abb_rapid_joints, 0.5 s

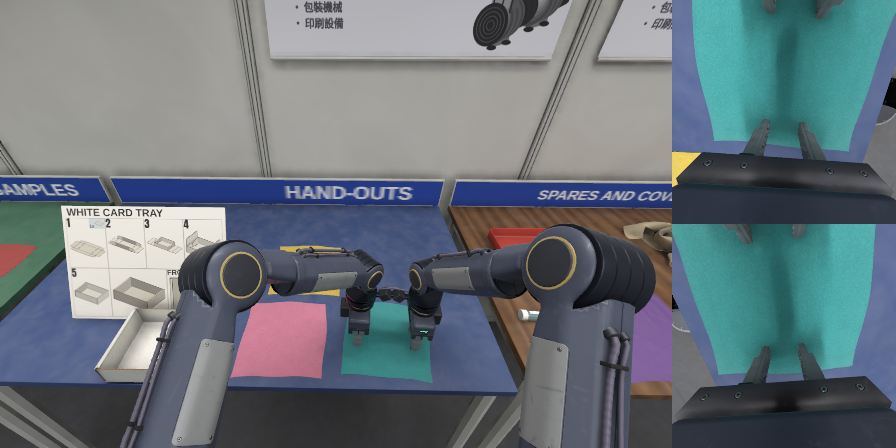R joints -2 46 -1 93 -27 45 -64, 511 -195 813, 0 0 -100, 100 -10 0, 40. L joints -19 67 16 71 -38 60 -44, 524 -56 813, 0 0 -100, -100 10 0, 41. Torso joints 484. Base. Camera 59 -1 1512, 80 0 -61, 0 -100 0
T_ROB_R: MoveAbsJ [-1.9,46.0,-1.5,92.7,-27.1,44.8,-63.6], vmax, fine, tool0;
T_ROB_R: g_MoveTo 39.7;
T_ROB_L: MoveAbsJ [-18.9,66.5,15.7,71.0,-38.3,59.6,-44.5], vmax, fine, tool0;
T_ROB_L: g_MoveTo 41.0;
Set_torso [483.8];
Set_base [0.0,0.0,0.0];

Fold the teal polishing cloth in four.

T_ROB_R: MoveAbsJ [-1.8,46.3,-1.5,92.7,-27.2,44.6,-63.7], vmax, fine, tool0;
T_ROB_R: g_MoveTo 28.3;
T_ROB_L: MoveAbsJ [-18.8,66.7,15.6,71.1,-38.4,59.3,-44.7], vmax, fine, tool0;
T_ROB_L: g_MoveTo 30.1;
Set_torso [483.0];
Set_base [0.1,-0.2,0.0];
